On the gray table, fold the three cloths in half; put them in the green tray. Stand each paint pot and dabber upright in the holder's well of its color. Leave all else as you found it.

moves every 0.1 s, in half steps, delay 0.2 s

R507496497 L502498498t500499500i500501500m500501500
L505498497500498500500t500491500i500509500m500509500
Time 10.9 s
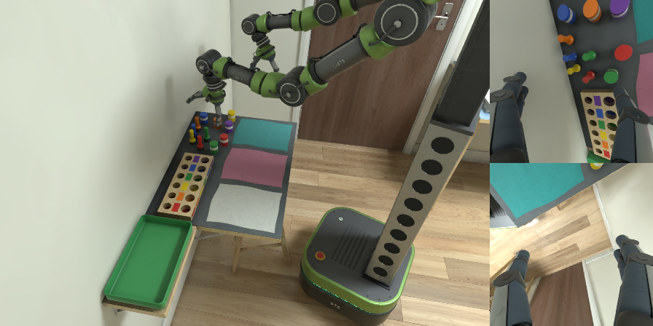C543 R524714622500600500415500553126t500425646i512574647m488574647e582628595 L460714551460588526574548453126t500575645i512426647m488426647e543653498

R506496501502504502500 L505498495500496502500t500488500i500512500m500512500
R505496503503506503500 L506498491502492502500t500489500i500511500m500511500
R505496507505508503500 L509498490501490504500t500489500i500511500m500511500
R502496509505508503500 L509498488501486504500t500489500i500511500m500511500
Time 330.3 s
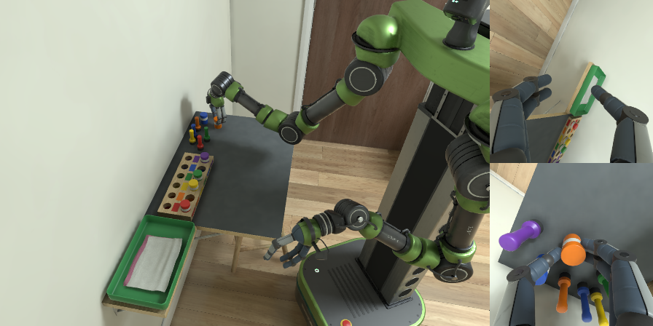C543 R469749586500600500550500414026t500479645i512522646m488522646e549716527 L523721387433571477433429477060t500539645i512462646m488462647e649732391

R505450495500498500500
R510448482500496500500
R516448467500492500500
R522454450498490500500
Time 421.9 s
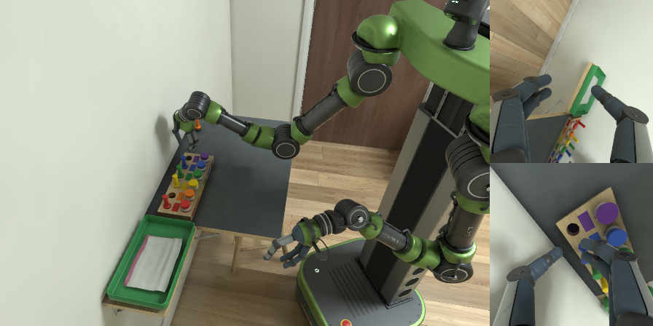C543 R441734525491600501577507437028t500477646i512522646m488522647e539714505 L523721387433571477433429477060t500539645i512462646m488462647e649732391

R513500612500530502500
R512498611500528502500
R512498611500530500500
R512498611498530500500
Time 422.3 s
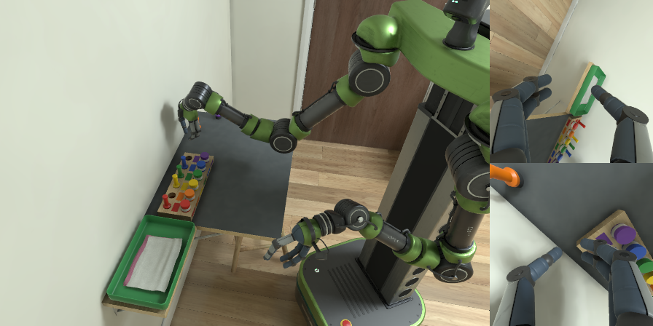C543 R444734543491600501565507424028t500477646i512522646m488522647e538713512 L523721387433571477433429477060t500539645i512462646m488462647e649732391

R512500607498530500500
R512502601498526502500
R510506591500520502500
R509508578500514502500
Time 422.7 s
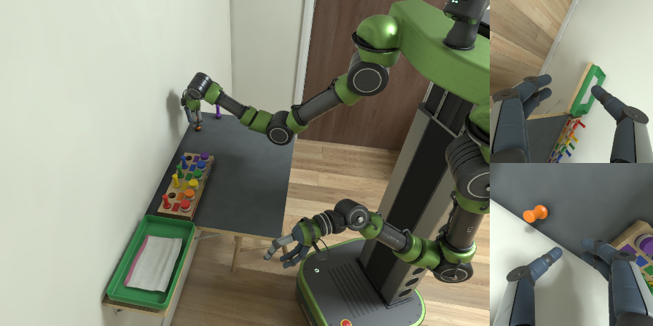C543 R445734562492600501552506415028t500477646i512522646m488522647e536709519 L523721387433571477433429477060t500539645i512462646m488462647e649732391

R508510565500510500500
R505510550500508500500
R506508538
R505506522502504500500
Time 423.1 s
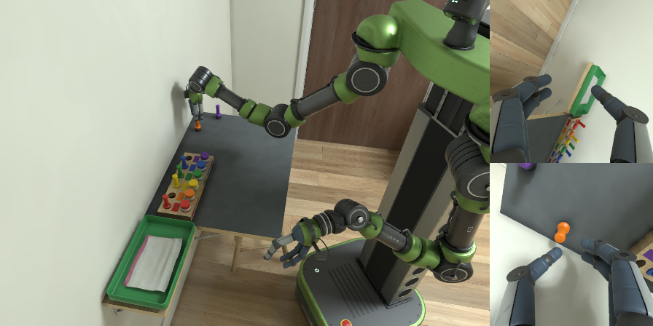C543 R446736576491600501542505410028t500477646i512522646m488522647e534705527 L523721387433571477433429477060t500539645i512462646m488462647e649732391

hold
hold
R502498500
hold
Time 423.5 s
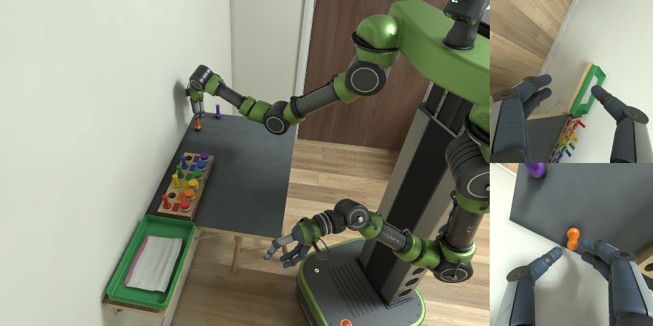C543 R447737580492600502540505409028t500477646i512522646m488522647e534705528 L523721387433571477433429477060t500539645i512462646m488462647e649732391

hold
R502500498
R502504498
R502510498
R500516500
R502520500
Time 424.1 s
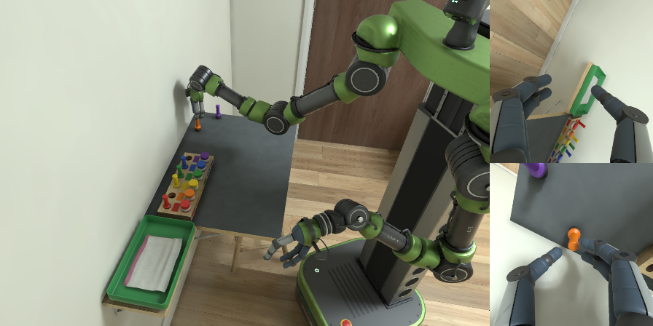C543 R447738581492600502540505409028t500477646i512522646m488522647e534705528 L523721387433571477433429477060t500539645i512462646m488462647e649732391

R502522500
R502524498
R502524498
R502522498
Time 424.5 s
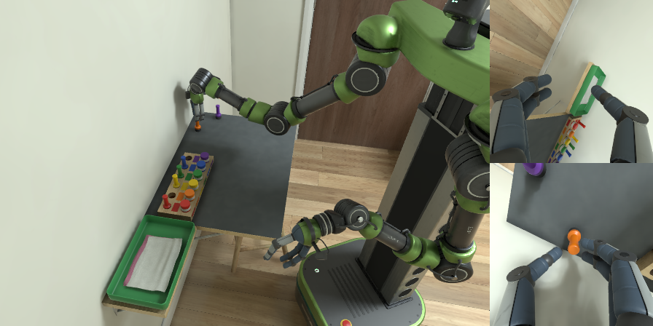C543 R446742581492600502540505409028t500477646i512522646m488522647e535705527 L523721387433571477433429477060t500539645i512462646m488462647e649732391

R502518498
R502512498
R502508498
hold
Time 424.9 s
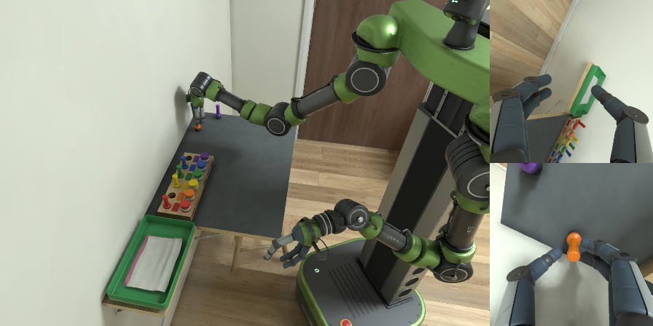C543 R446746581492600502540505409028t500477646i512522646m488522647e535706527 L523721387433571477433429477060t500539645i512462646m488462647e649732391

hold
hold
Rt500505500i500496500m500495500
Rm500494500
Rt500505500i500496500
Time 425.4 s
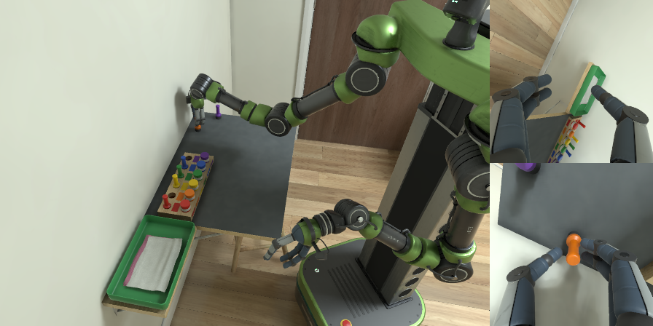C543 R446747581492600502540505409027t500477646i512522646m488522647e536706527 L523721387433571477433429477060t500539645i512462646m488462647e649732391

Rt500505500i500495500m500494500
Rt500505500m500494500
Rt500505500i500495500m500494500
Rt500506500i500495500m500494499
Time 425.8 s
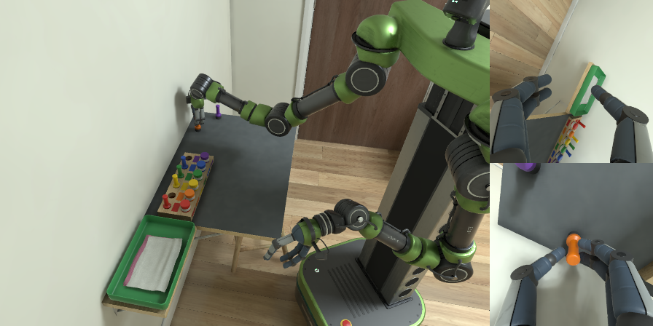C543 R446747581492600502540505409015t500484646i512517646m488515647e536706527 L523721387433571477433429477060t500539645i512462646m488462647e649732391

Rt500505500i500495500m500494499
Rt500501499i500495500m500498499
Rt500503498i500498499m500497499
Rt500507497i500496498m500495498
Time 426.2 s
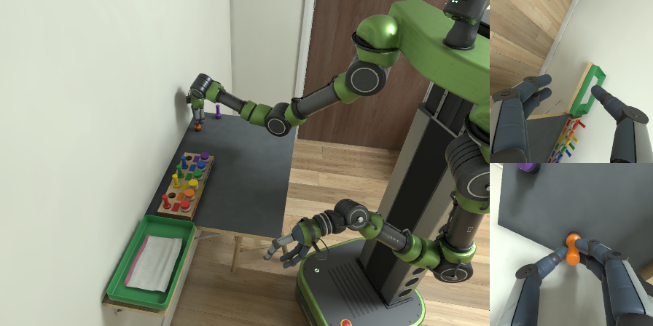C543 R446747581492600502540505409007t500488646i512513647m488511647e536706527 L523721387433571477433429477060t500539645i512462646m488462647e649732391

Rt500508497
Rt500506497i500497498
Rt500505498i500496498
hold
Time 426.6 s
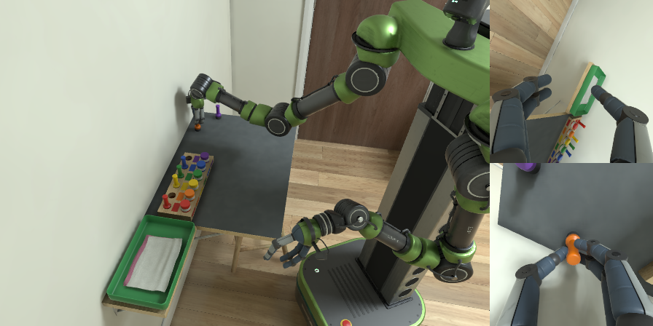C543 R446747581492600502540505409006t500488645i512513647m488510647e536706527 L523721387433571477433429477060t500539645i512462646m488462647e649732391

hold
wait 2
Rm500495498
Ri500495498
Rt500506498
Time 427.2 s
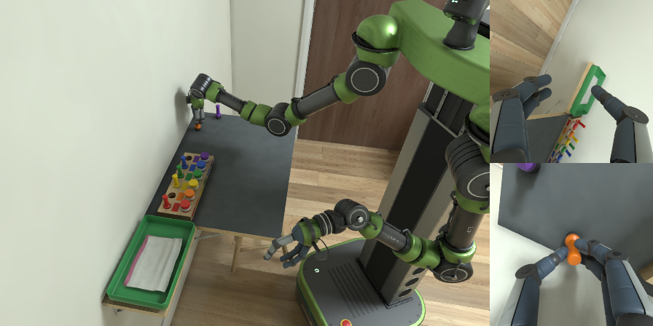C543 R446747581492600502540505409006t500489645i512513646m488510647e536706527 L523721387433571477433429477060t500539645i512462646m488462647e649732391

hold
Rm500494498
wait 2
R502490498i500494498
R502482498
R502470498
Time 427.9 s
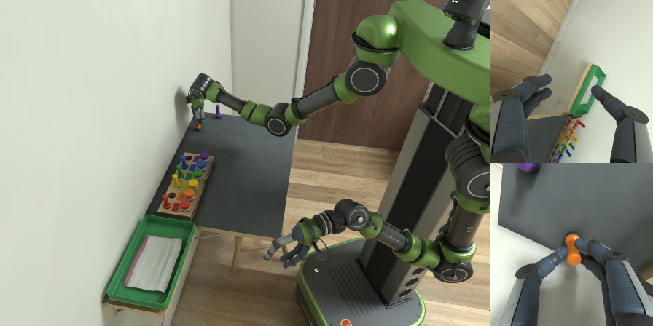C543 R446747581492600502540505409006t500489645i512513646m488510647e536706527 L523721387433571477433429477060t500539645i512462646m488462647e649732391

R502462498t500507497
R503454497498496500500
R502448492498494500500
R501446478498490500500
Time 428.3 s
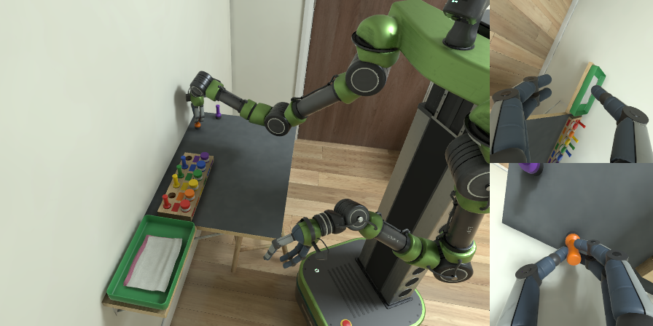C543 R446743581491600502540506409006t500489645i512512646m488510647e535706527 L523721387433571477433429477060t500539645i512462646m488462647e649732391

R501448461500488500500
R499450442500486500500
R500454428498484500500
R499456416498484500500
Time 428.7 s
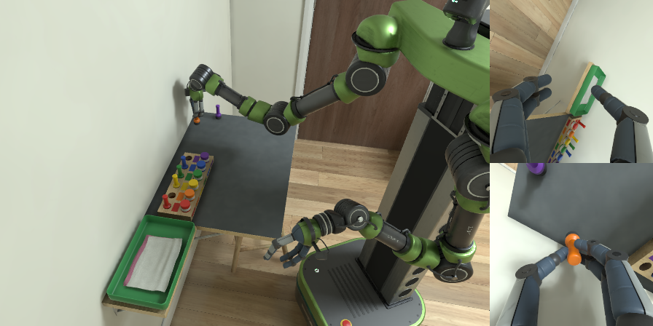C543 R446735578491600501544505411005t500489645i512513646m488510647e534705527 L523721387433571477433429477060t500539645i512462646m488462647e649732391

R498460409498484498500
R496464403498486498500
R496468401498486498500
R495472398498486500500
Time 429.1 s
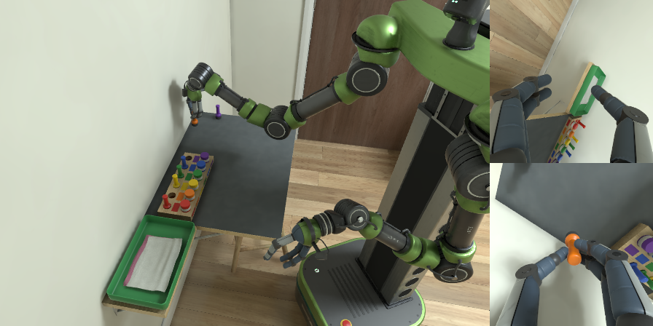C543 R446728565492600500552504415005t500489645i512513646m488510647e534707522 L523721387433571477433429477060t500539645i512462646m488462647e649732391

R493476396498486500500
R491482395498484500500
R491488395498484500500
R489492395498482500500
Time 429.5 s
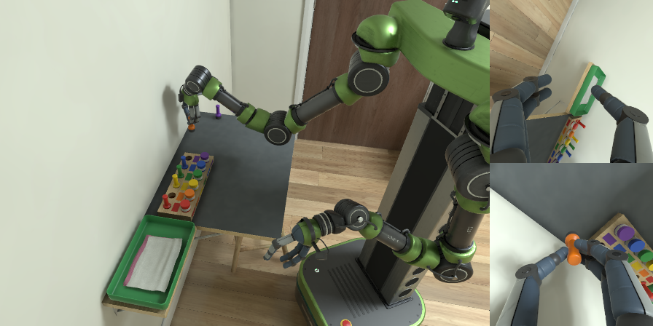C543 R444723547492600499560503420005t500489645i512513646m488510647e533708514 L523721387433571477433429477060t500539645i512462646m488462647e649732391

R487494394498482498500
R485496394498482498500
R485496394498482500500t500506498m500493497
R485498394498482500500
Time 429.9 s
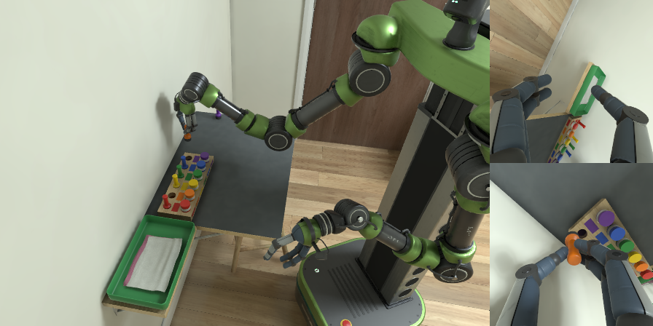C543 R442722530493600497567502426005t500489645i512513646m488510647e532708507 L523721387433571477433429477060t500539645i512462646m488462647e649732391

R485498396498482500500
R485498396498482500500
R484498398498482500500
R486498400498482500500
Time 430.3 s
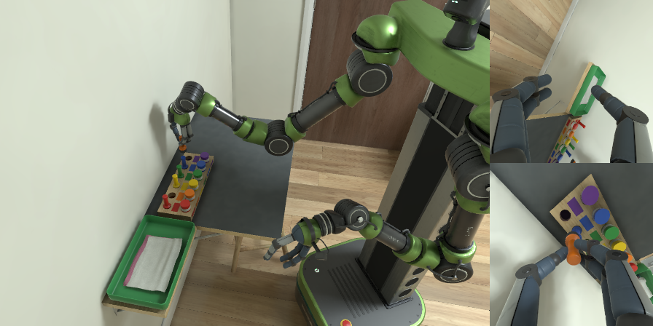C543 R439722515494600496574502432005t500489645i512512646m488510647e531708502 L523721387433571477433429477060t500539645i512462646m488462647e649732391

R487498405498482500500
R487498411498482500500
R487498413498482500500
R488498419500484500500
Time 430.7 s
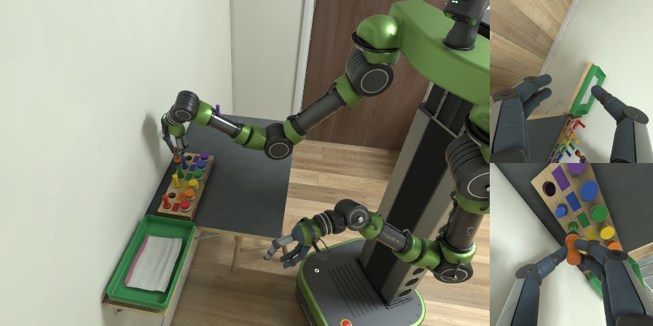C543 R436722498495600495580501440005t500489645i512512646m488510647e530707495 L523721387433571477433429477060t500539645i512462646m488462647e649732391

R489500424500486500500
R490504428500488500500
R490510434498488500500
R494520447498490502500
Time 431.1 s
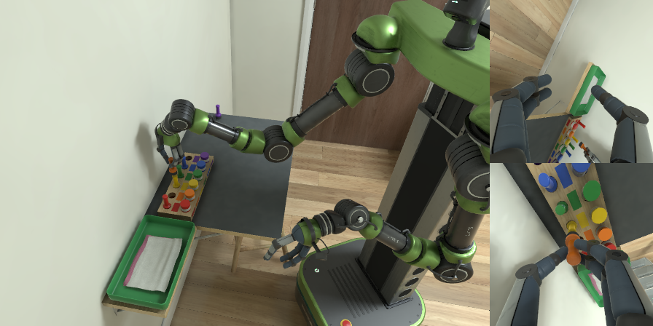C543 R434723483496600494586500449005t500489645i512512646m488510647e528704488 L523721386433571477433429477060t500539645i512462646m488462647e649732391

R494532462498492502500
R499540479
R500544490500496500500
R503542497500498500500
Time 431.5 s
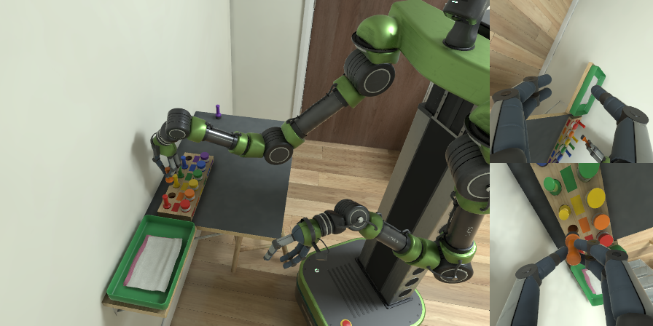C543 R432726475497600493589500454005t500489645i512512646m488510647e528704486 L523721386433571477433429477060t500539645i512462646m488462647e649732391

R502538500
R502534500
R502532500
R502526500
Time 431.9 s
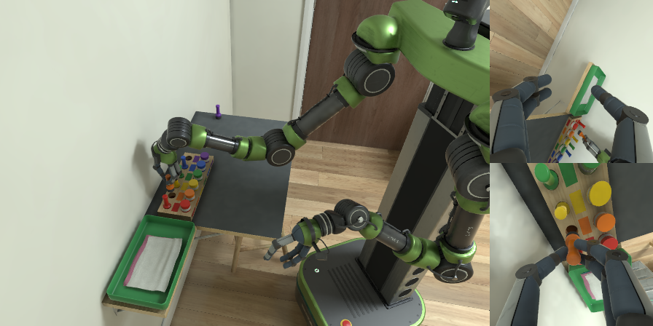C543 R432733474497600493589500455005t500489645i512512646m488510647e530705486 L523721386433571477433429477060t500539645i512462646m488462647e649732391

R502522500
hold
R502506500
hold
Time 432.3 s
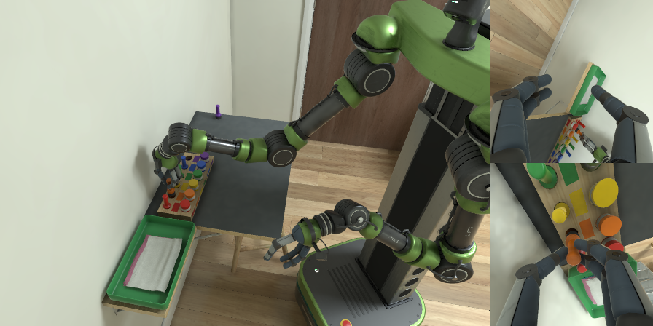C543 R432738474497600493589500455005t500489645i512512646m488510647e531707486 L523721386433571477433429477060t500539645i512462646m488462647e649732391

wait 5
R502498500
hold
hold
R502498502
R501500504
hold
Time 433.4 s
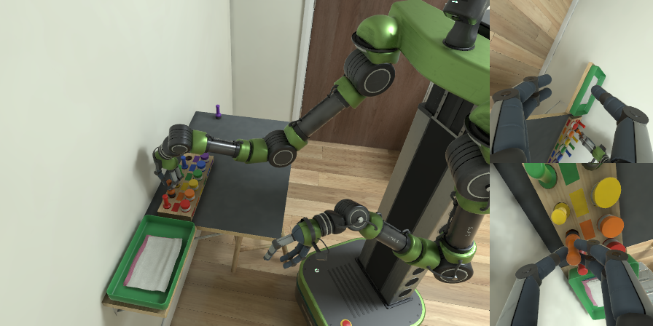C543 R432739474497600493589500455005t500489645i512512646m488510647e531707486 L523721386433571477433429477060t500539645i512462646m488462647e649732391

R502502502
R502504500
R502504500
R502504500
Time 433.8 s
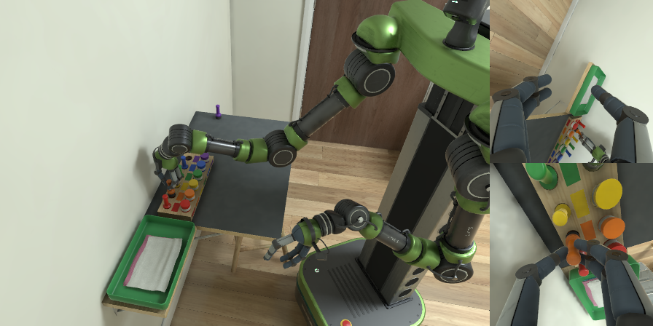C543 R432739475497600493589500455005t500489645i512512646m488510647e531707486 L523721386433571477433429477060t500539645i512462646m488462647e649732391

R502506500
R504508501
R504508501
R502510500
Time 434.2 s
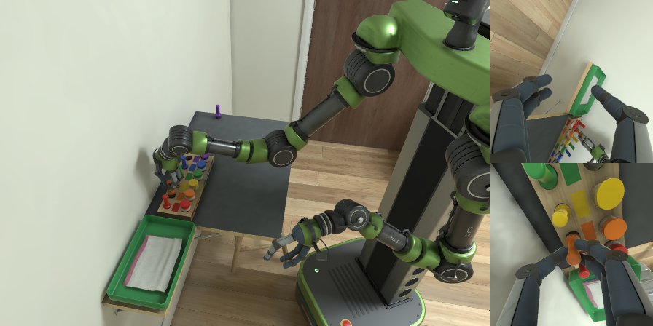C543 R432741475497600493589500455005t500489645i512512646m488510647e532707486 L523721386433571477433429477060t500539645i512462646m488462647e649732391

R502510500
R502512498
R502512498
R502510498
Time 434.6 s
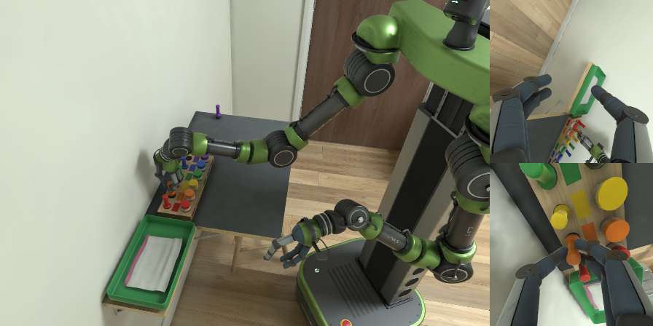C543 R432743475497600493589500454005t500489645i512512646m488510647e532708486 L523721386433571477433429477060t500539645i512462646m488462647e649732391

R502508500
R502506500
hold
hold
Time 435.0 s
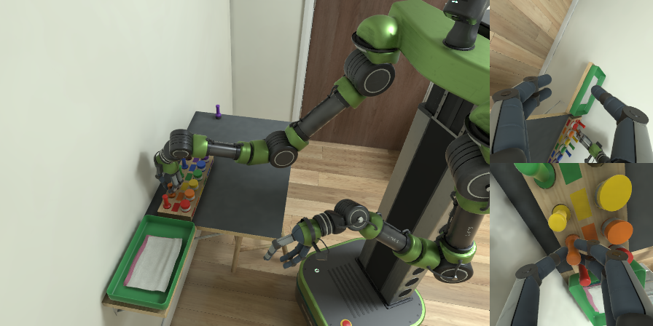C543 R432744475497600493589500455005t500489645i512512646m488510647e532708486 L523721386433571477433429477060t500539645i512462646m488462647e649732391

hold
Rt500504499i500495498m500495498
Rt500501499i500498499m500498499
Rt500499500i500501500m500501500
Rt500498500i500503500m500502500
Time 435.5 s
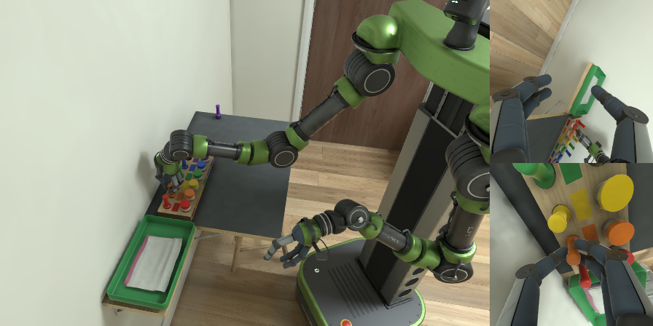C543 R432745475497600493589500455006t500488645i512512646m488510647e532708487 L523721386433571477433429477060t500539645i512462646m488462647e649732391

Rt500497500i500504500m500504500
Rt500496500i500505500m500505500
Rt500491500i500509500m500511500
Ri500506500m500509500
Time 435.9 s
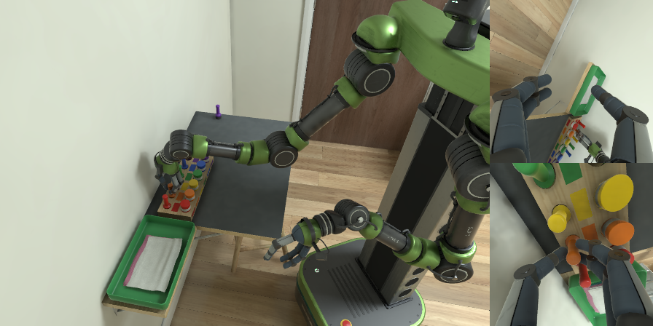C543 R432745475497600493589500455011t500486645i512515646m488512647e532708487 L523721386433571477433429477060t500539645i512462646m488462647e649732391

hold
hold
hold
hold
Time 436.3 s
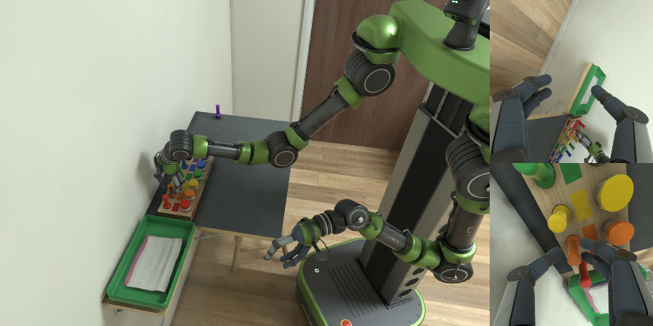C543 R432745475497600493589500455027t500477645i512522646m488522647e532708487 L523721386433571477433429477060t500539645i512462646m488462647e649732391

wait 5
R502494500
R502490500
R502484500
R502478500
R502472500
R502468500
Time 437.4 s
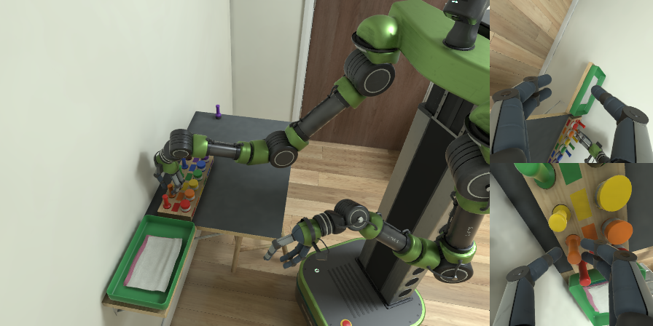C543 R432744475497600493589500454028t500477645i512522646m488522647e532708487 L523721386433571477433429477060t500539645i512462646m488462647e649732391

R502466498
R502466498
hold
R502486500
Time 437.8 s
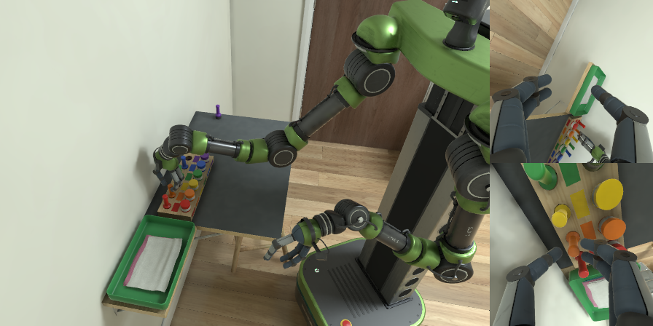C543 R432739475497600493589500454028t500477645i512522646m488522647e531707486 L523721386433571477433429477060t500539645i512462646m488462647e649732391

hold
hold
hold
R505494507502502500500
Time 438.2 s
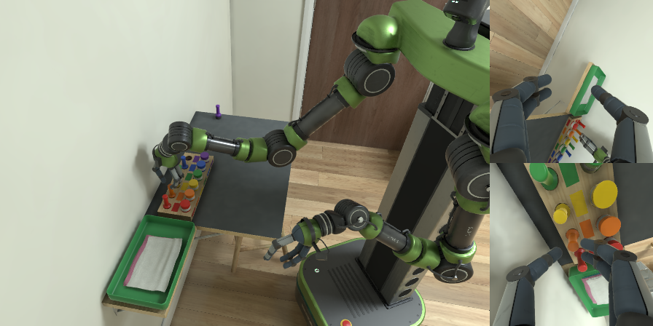C543 R432736475497600493589500455028t500477645i512522646m488522647e531706486 L523721386433571477433429477060t500539645i512462646m488462647e649732391

R507490514506504501500
R511484525508504502500
R513482534510506502500
R515484542510508502500
R519488553510510502500
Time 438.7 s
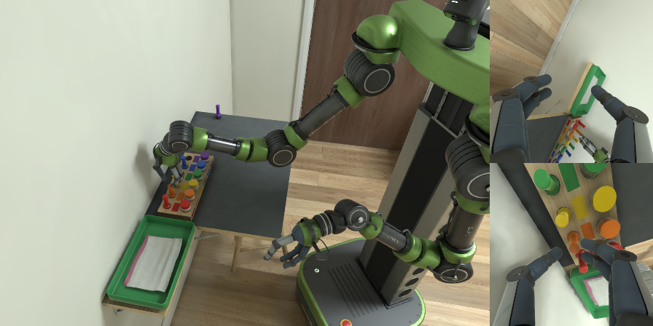C543 R433735477496600495588501453028t500477645i512522646m488522647e531707486 L523721386433571477433429477060t500539645i512462646m488462647e649732391

R521492562506510501500
R524496573504512501500
R526496582500512498500
R529498591500514498500
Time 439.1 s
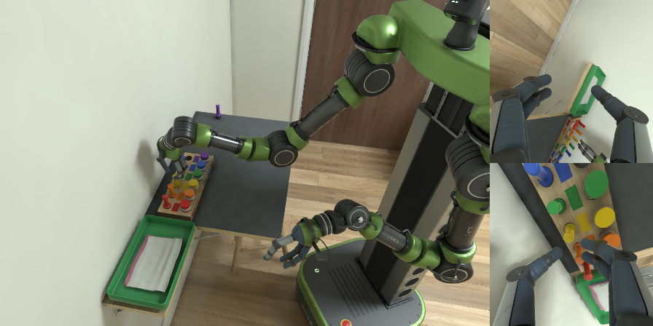C543 R436733486495600501586505449028t500477645i512522646m488522647e534710490 L523721386433571477433429477060t500539645i512462646m488462647e649732391

R529498597500512498500
R530500603500512498500
R531500606500512498500
R531498608500512498500
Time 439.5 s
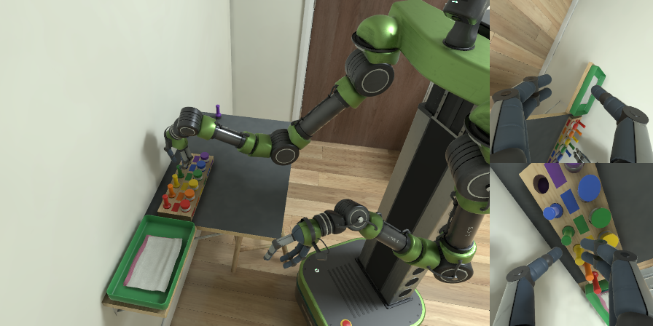C543 R439733499496600501582504443028t500477645i512522646m488522647e536712494 L523721386433571477433429477060t500539645i512462646m488462647e649732391

R533498606500512498500
R533498606498512500500
R533498606500512500500
R533498608500512500500
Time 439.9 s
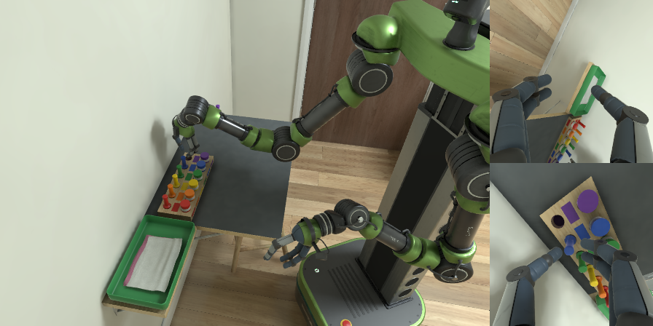C543 R444733516497600501578503438028t500477645i512522646m488522647e538714501 L523721387433571477433429477060t500539645i512462646m488462647e649732391

R531498606500510498500
R531500608500510498500
R531500606500510498500
R533500606500510498500
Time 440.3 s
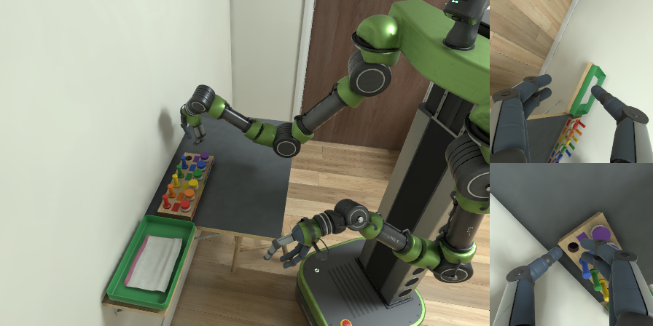C543 R449733534497600501574503433028t500477645i512522646m488522647e541715508 L523721387433571477433429477060t500539645i512462646m488462647e649732391

R533498606500512500500
R533498608500512500500
R531498606500512500500
R531500606500512498500
